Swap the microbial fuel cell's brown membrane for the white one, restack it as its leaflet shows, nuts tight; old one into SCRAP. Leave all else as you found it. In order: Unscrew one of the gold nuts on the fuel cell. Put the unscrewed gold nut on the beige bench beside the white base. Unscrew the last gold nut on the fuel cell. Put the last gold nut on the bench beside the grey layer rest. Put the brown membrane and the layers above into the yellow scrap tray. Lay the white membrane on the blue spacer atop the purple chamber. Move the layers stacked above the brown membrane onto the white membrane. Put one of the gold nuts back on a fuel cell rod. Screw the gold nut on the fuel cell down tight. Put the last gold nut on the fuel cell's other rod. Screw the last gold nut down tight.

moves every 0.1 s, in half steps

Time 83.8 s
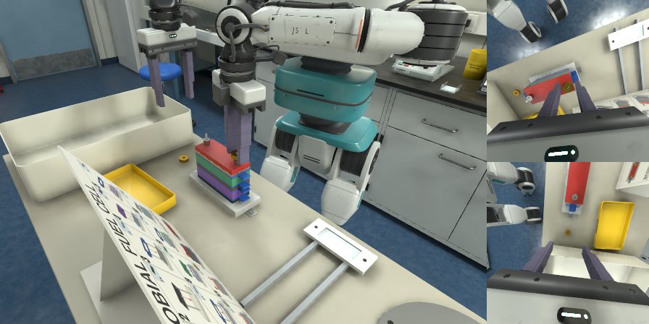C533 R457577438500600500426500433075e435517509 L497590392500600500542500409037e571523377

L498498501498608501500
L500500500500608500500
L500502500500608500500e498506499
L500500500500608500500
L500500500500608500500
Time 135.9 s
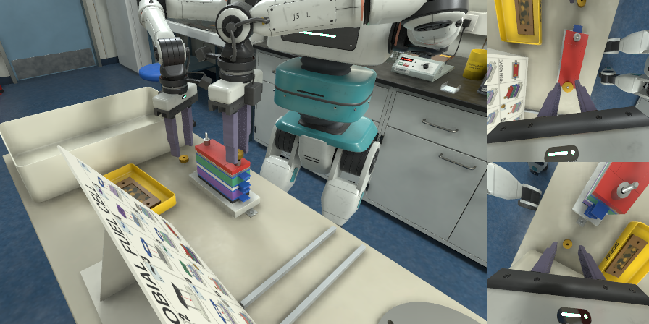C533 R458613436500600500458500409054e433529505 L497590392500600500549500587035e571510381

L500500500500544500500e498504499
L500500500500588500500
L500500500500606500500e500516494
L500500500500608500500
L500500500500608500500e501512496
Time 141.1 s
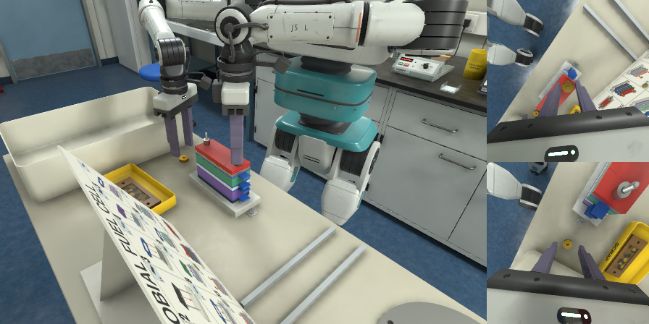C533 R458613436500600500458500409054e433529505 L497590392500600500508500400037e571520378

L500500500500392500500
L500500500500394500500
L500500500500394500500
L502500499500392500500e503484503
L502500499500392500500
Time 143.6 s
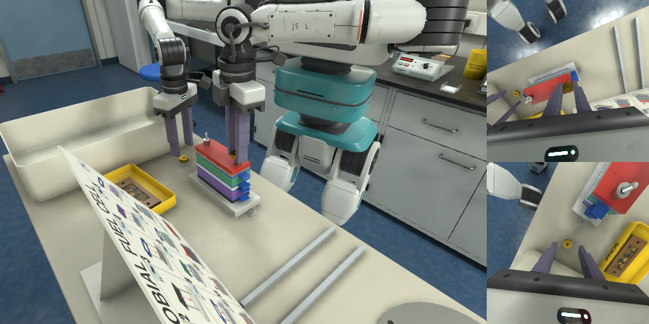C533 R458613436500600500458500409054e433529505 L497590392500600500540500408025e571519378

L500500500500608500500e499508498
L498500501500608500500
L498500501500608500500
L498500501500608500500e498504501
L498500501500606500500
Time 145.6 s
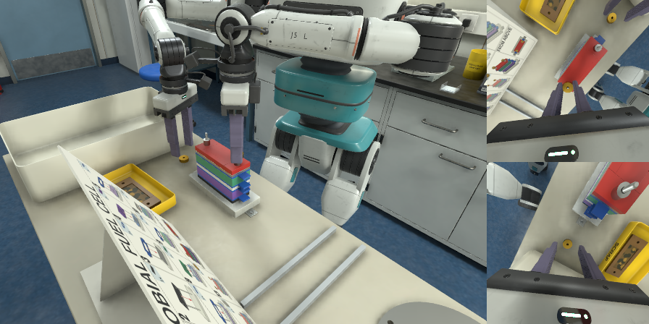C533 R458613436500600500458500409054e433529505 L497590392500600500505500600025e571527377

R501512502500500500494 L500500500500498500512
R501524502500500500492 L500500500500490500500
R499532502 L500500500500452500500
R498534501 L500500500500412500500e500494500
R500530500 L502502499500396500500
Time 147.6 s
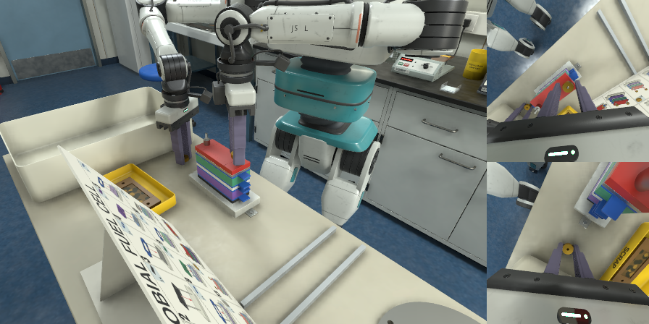C533 R458622437500600500458500409026e433533504 L497591392500600500529500404037e571520378

R500442500 L500500500500392500500
R500422500 L501500502500392500500e501486504
R500408500500492500500 L502500499500392500500
R501402502500480500500e505460509 L502500499500394500500
R499400502502472499500 L500500500500394500500
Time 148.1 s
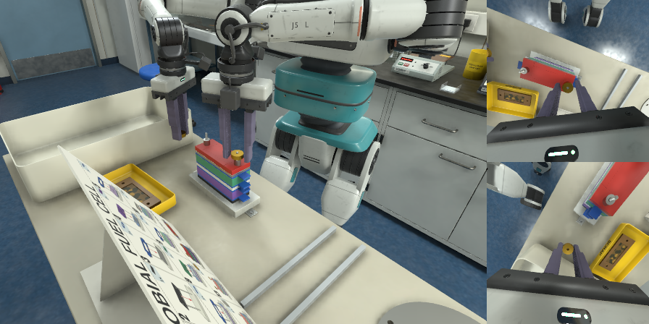C533 R458599437500600499465499406026e433524508 L497591392500600500597500476037e571517379

R498400501502466499500 L500498500500392500500e500480506
R499410502502464499500 L500500500500392500500
R499420502500464500500 L500500500498392501500
R498442501500466500500 L500500500500392500500e500482506
R498462501502466499500 L500500500501402502476
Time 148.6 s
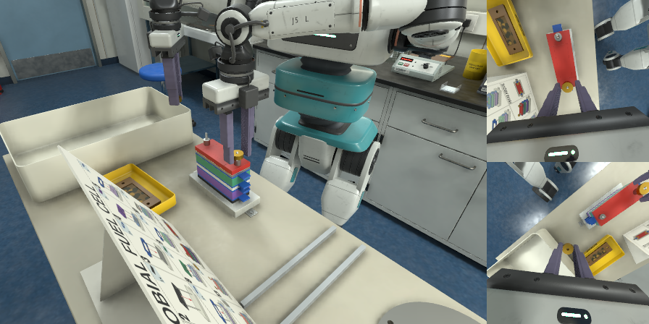C533 R457577437500600499494499400026e434517509 L497591392500600500577500564037e570512381

R498482501500464500500 L498500501500440500500
R500496500500464500500 L500500500500490500500
R500500500501464502500 L500500500500546500500
R500500500501464502500 L500500500500588500500
R500500500500464500500 L500500500500604500500e501512496
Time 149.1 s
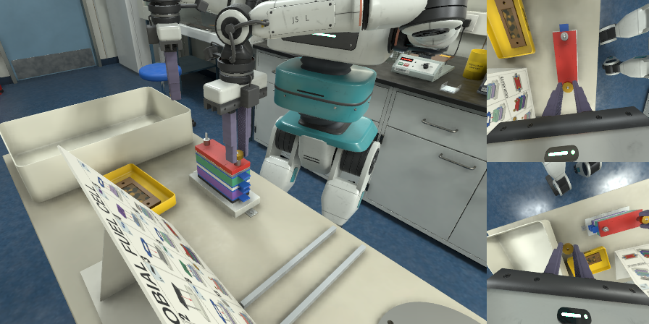C533 R457574438499600500532500405026e434517508 L497590392500600500576500565025e571513380

R500500500500466500500e501498502 L500500500500606500500
R500500500500466500500 L500502500500608500500
R500500500500464500500 L500502500500608500500
R500500500500464500500 L500502500500608500500e499512496
R500500500500464500500 L500502500500608500500
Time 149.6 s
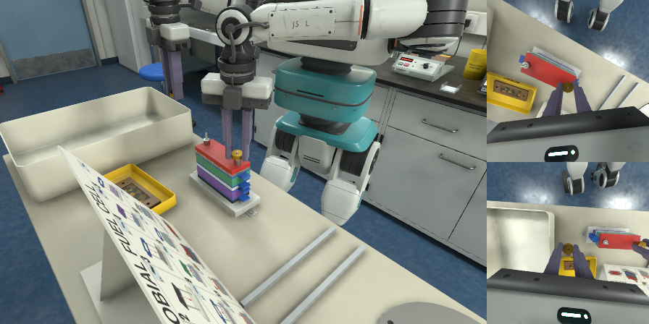C533 R457574438500600500563500422026e434518508 L497590392500600500595500468025e571517379

R500500500500464500500 L500502500500608500500
R500500500500466500500 L500502500500608500500e499508498
R500500500500466500500 L500502500500608500500
R500500500500464500500 L500502500500606500500
R500500500500464500500 L500502500499606498500
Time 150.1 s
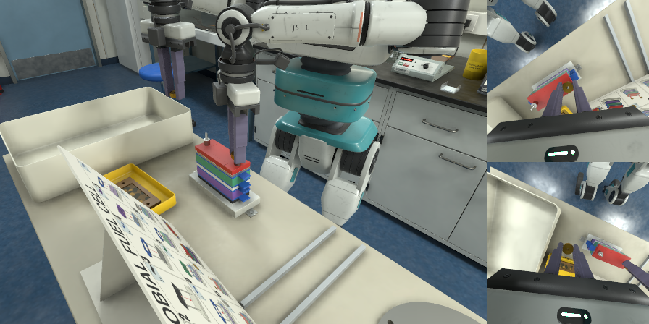C533 R457574438500600500586500449026e434519508 L497591392500600500521500402025e571520378

R498500501500464500500e500496500 L500502500499608498500e498510501
R498500501500464500500 L500502500500608500500
R500500500500466500500 L500502500500608500500e499508498
R500500500500466500500 L500502500500608500500
R499500498500466500500 L500502500500608500500
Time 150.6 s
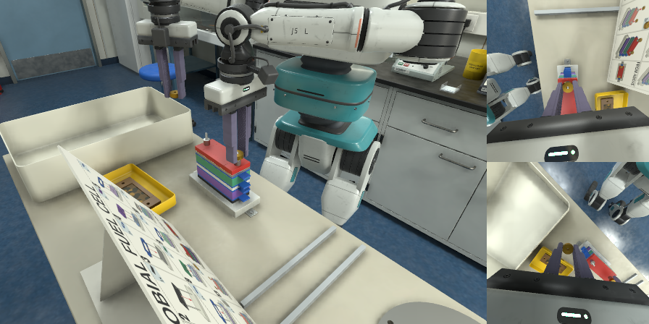C533 R457574438500600500598500481026e434519508 L497591392500600500426500433025e571523377

R500500500500470500500 L500502500500608500500e500504500
R500500500500478500500 L500502500500608500500
R500498500500488500500 L500502500500608500500
L500502500500606500500e500504500
L500502500500606500500
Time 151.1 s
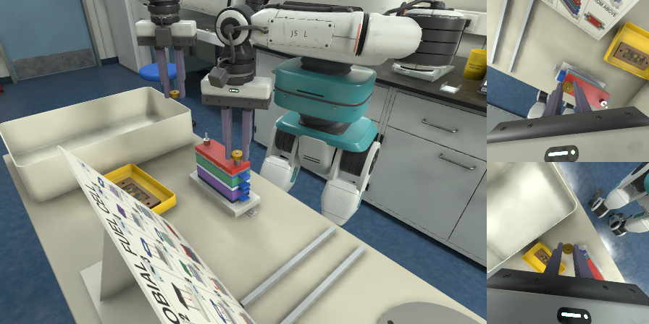C533 R457574438500600500600500498026e434520508 L497591392500600500404500530025e571525377

L500502500500608500500
L500502500500608500500e499508498
L500502500500608500500
L500502500500608500500
L500502500500600500500e500502500
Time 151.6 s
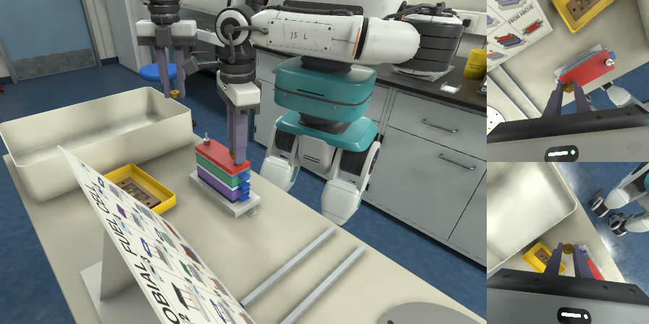C533 R457574438500600500600500498026e434519508 L497591392500600500477500597025e571527377

L500502500500562500500
hold
hold
L500502500500500500500
hold
L500502500500500500512
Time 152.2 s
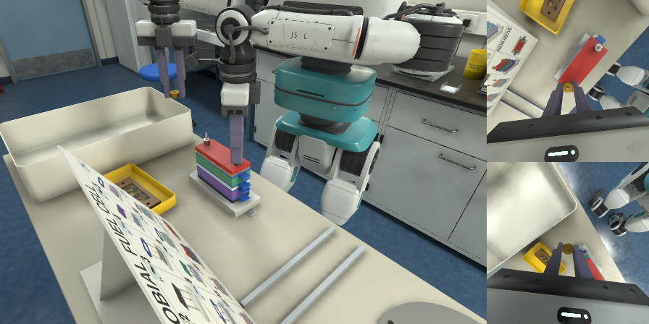C533 R457574438500600500600500498026e434520508 L497591392500600500505500600025e571527377

L500502500500498500500
L500502500500488500500
L500500500500450500500
R500500500 L500498500500412500500
L500500500500396500500e501490502
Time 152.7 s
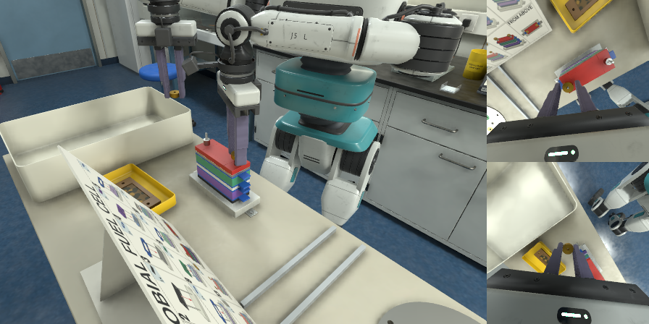C533 R457574438500600500600500498026e434520508 L497591392500600500459500591037e571527377

L500500500500394500500
L500498500500392500500
L501498502500392500500
L500500500500392500500e500492500
L500500500500392500500
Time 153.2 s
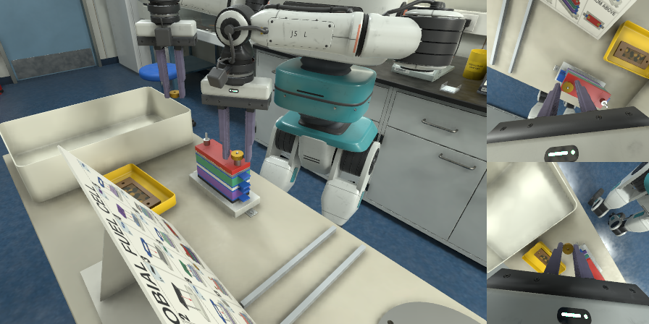C533 R457574437500600500600500498026e434520508 L497591392500600500401500511037e571525377

L500500500500394500500e501488502
L500502500500394500500
L500500500500392500500
L500500500500392500500e501488502
L500500500500392500500
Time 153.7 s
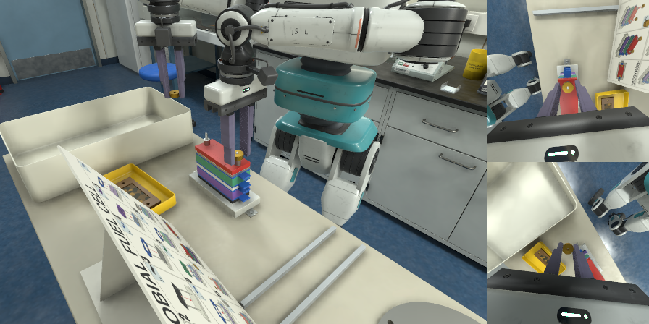C533 R457574438500600500600500498026e434520508 L497591392500600500440500420037e571523377

L500500500500394500500
L500500500500394500500
L500500500500392500500e499488502
L500500500500392500500
L500500500500392500500
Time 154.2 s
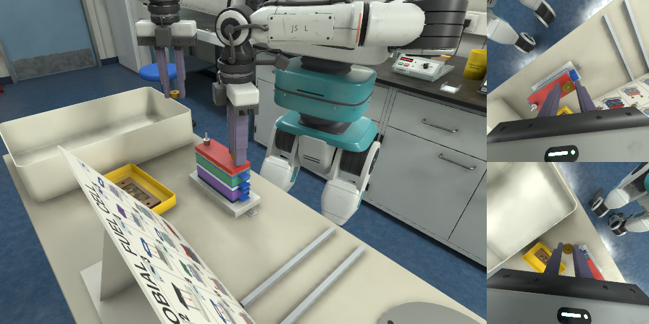C533 R457574438500600500600500498026e434520508 L497591392500600500538500408037e571520378

L500500500500392500500e501486504
L500500500500394500500
L500498500500394500500
L500500500500392500500e501486504
L500500500501392502500
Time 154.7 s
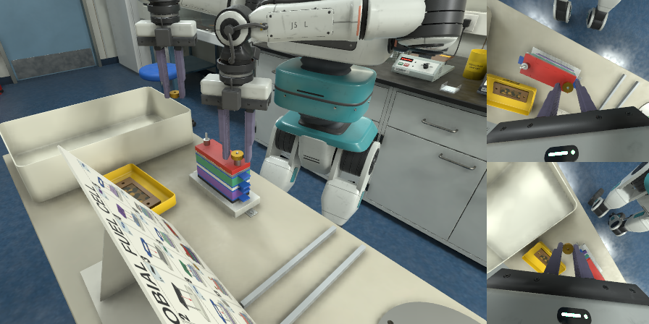C533 R457574438500600500600500498026e434520508 L497591392500600500599500486037e571517379

L500500500501392502500
L502500499500392500500e501486504
L500500500500394500500
L500500500500394500500e500484506
L500500500500400500463
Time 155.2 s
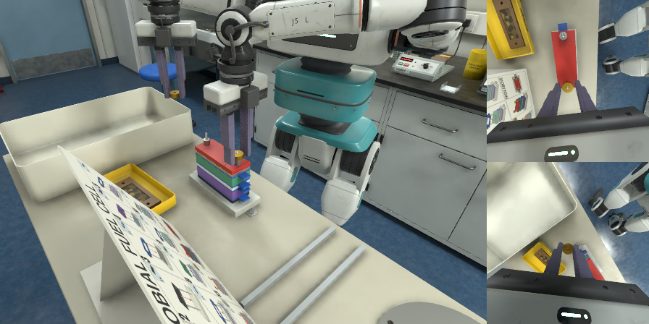C533 R457574438500600500600500498026e434520508 L497591392500600500563500578037e571513380

L500500500500440500500
L500500500500490500500
L500500500500546500500
L500500500500588500500e503510495
L500500500500604500500
